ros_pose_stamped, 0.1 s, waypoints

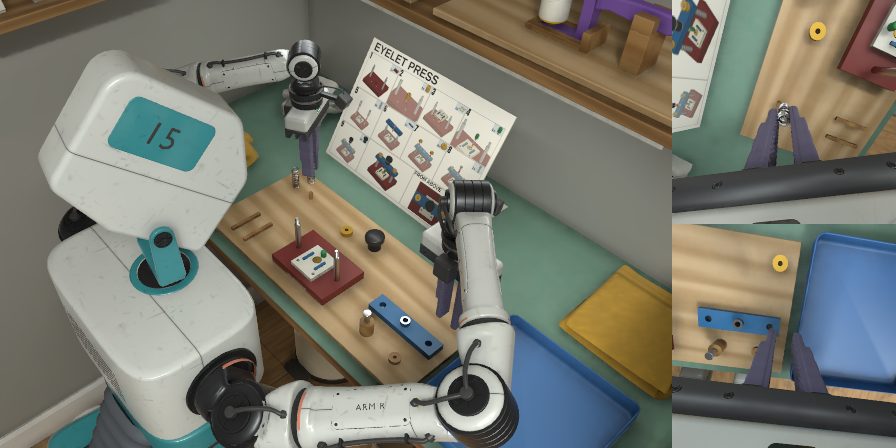R 438 -262 126, 0 0 -100, 0 -100 0, 22. L 520 217 114, 0 -1 -100, -87 -50 0, 16. Base. Camera -177 -689 1031, 47 55 -69, 76 -65 -1
right_pose: {position: {x: 0.4381, y: -0.2622, z: 0.1258}, orientation: {x: -1.000, y: 0.002, z: 0.001, w: 0.000}}
right_gripper: {position: 0.0223}
left_pose: {position: {x: 0.5197, y: 0.2166, z: 0.1145}, orientation: {x: 0.865, y: -0.502, z: 0.003, w: 0.001}}
left_gripper: {position: 0.0163}
base: {forward: 0.0000, left: 0.0000, turn_left: 0.000}

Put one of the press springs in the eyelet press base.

right_pose: {position: {x: 0.4381, y: -0.2622, z: 0.1259}, orientation: {x: -1.000, y: 0.002, z: 0.003, w: 0.003}}
right_gripper: {position: 0.0232}
left_pose: {position: {x: 0.4804, y: 0.1432, z: 0.1457}, orientation: {x: 0.864, y: -0.503, z: 0.004, w: -0.003}}
left_gripper: {position: 0.0000}
